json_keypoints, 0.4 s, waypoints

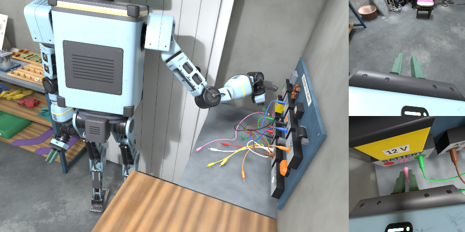R 105 -843 903, -13 -52 -84, -98 22 1, 10. L -120 326 504, -80 26 -55, 42 89 -20, 22. Base. Camera -1047 -377 1598, 82 2 -58, 10 -99 11
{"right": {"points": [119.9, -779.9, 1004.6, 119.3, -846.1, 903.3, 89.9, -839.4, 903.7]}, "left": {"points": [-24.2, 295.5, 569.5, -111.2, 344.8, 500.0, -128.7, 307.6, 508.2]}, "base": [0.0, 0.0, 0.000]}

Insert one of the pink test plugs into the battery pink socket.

{"right": {"points": [117.1, -789.3, 1004.4, 111.9, -854.7, 903.4, 92.1, -850.1, 903.4]}, "left": {"points": [-24.0, 295.3, 569.6, -111.1, 344.6, 500.1, -128.6, 307.3, 508.3]}, "base": [0.0, -0.2, 0.000]}
